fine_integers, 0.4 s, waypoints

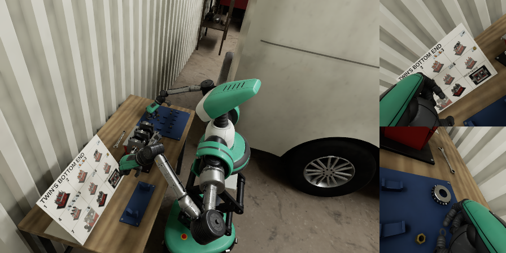R 541 -385 -5, 0 0 -100, 64 77 0, 8, tips 17 30 106, 18 63 107, 7 43 74, -10 40 66, -21 39 59. L 380 340 282, 0 1 -100, -100 1 0, 22, tips 15 -21 124, 15 -73 125, 6 -43 74, -10 -40 66, -21 -39 60. Base. Camera 96 935 1112, 9 -77 -63, -96 -23 14
54078,-38531,-474,10630,29558,-33,798,1737,3024,10620,1784,6343,10708,659,4302,7403,-971,4024,6571,-2147,3912,5944,38023,33987,28182,-22064,22336,129,2219,1535,-2074,12378,1530,-7250,12516,623,-4337,7407,-1000,-3982,6602,-2128,-3881,5985,0,0,0

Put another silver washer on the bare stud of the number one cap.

53997,-38536,-692,10612,29583,-65,11,1738,3543,10631,1804,5672,10742,657,4309,7421,-972,4024,6578,-2130,3914,5954,38049,33961,28193,-22064,22335,134,2224,1546,-2071,12380,1516,-7291,12514,599,-4358,7343,-1005,-3972,6596,-2101,-3879,5987,-14,5,0
